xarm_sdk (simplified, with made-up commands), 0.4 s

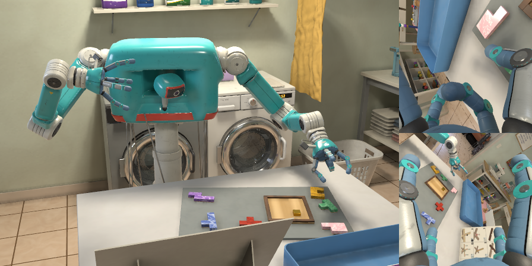R 427 -92 443, -7 98 -19, 99 8 9, 126, tips 0 -73 123, 72 0 123, 0 72 123, -72 0 123. L 477 559 142, 79 19 -59, -3 -94 -35, 66, tips 0 40 123, 97 0 107, 0 -40 123, 17 0 79. Camera 1769 74 765, -94 3 -34, 4 100 -1
right.set_servo_cartesian([427.5, -92.1, 442.9, 155.7, -78.0, 118.7])
right.set_gripper_position(850)
right.move_thumb(0.0, -72.5, 123.2)
right.move_index(72.4, 0.0, 123.3)
right.move_middle(0.0, 72.4, 123.3)
right.move_ring(-72.4, 0.0, 123.3)
left.set_servo_cartesian([476.6, 558.7, 142.4, -149.0, -46.9, -25.8])
left.set_gripper_position(447)
left.move_thumb(0.0, 39.6, 123.2)
left.move_index(96.9, 0.0, 107.3)
left.move_middle(0.0, -40.0, 122.7)
left.move_ring(17.4, 0.0, 79.2)

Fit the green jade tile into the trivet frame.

right.set_servo_cartesian([427.3, -92.1, 442.7, 155.6, -78.0, 118.7])
left.set_servo_cartesian([449.3, 556.6, 114.4, -173.6, -39.8, 1.6])
left.set_gripper_position(448)
left.move_thumb(0.0, 39.3, 123.0)
left.move_index(97.2, 0.0, 107.0)
left.move_middle(0.0, -41.0, 123.3)
left.move_ring(17.4, 0.0, 79.9)
